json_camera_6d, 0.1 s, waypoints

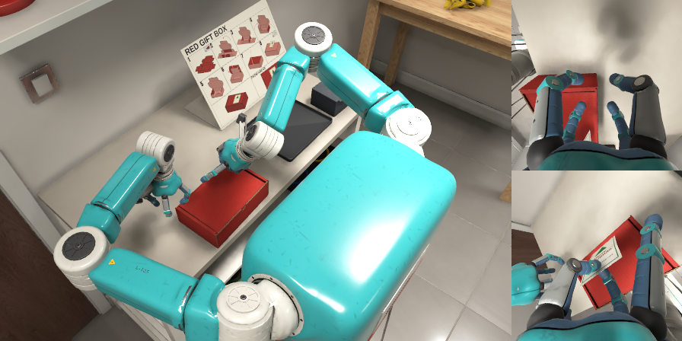R -87 -24 1114, -49 20 85, 62 76 18, 0, tips 0 -1 119, 83 0 119, 0 9 120, -76 0 122. L -231 84 1118, -1 63 78, -99 8 -8, 53, tips 0 33 123, 33 0 123, 0 -33 123, -33 0 123. Base. Camera 1901, -2 -64 -76
{"right": {"position": [-0.087, -0.024, 1.114], "rotation": [0.608, -0.617, 0.499, 0.622, 0.761, 0.183], "gripper": 0.000, "thumb": [0.000, -0.001, 0.119], "index": [0.083, 0.000, 0.119], "middle": [0.000, 0.009, 0.120], "ring": [-0.076, 0.000, 0.122]}, "left": {"position": [-0.231, 0.084, 1.118], "rotation": [0.107, 0.775, -0.623, -0.994, 0.075, -0.077], "gripper": 0.053, "thumb": [0.000, 0.033, 0.123], "index": [0.033, 0.000, 0.123], "middle": [0.000, -0.033, 0.123], "ring": [-0.033, 0.000, 0.123]}, "base": [0.000, 0.000, 0.000]}

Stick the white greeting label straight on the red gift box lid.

{"right": {"position": [-0.088, -0.023, 1.116], "rotation": [0.607, -0.617, 0.501, 0.621, 0.762, 0.184], "gripper": 0.000, "thumb": [0.000, 0.004, 0.116], "index": [0.085, 0.000, 0.118], "middle": [0.000, 0.001, 0.115], "ring": [-0.076, 0.000, 0.122]}, "left": {"position": [-0.231, 0.084, 1.118], "rotation": [0.108, 0.772, -0.627, -0.994, 0.076, -0.078], "gripper": 0.053, "thumb": [0.000, 0.033, 0.123], "index": [0.033, 0.000, 0.123], "middle": [0.000, -0.033, 0.123], "ring": [-0.032, 0.000, 0.123]}, "base": [0.000, 0.000, 0.000]}
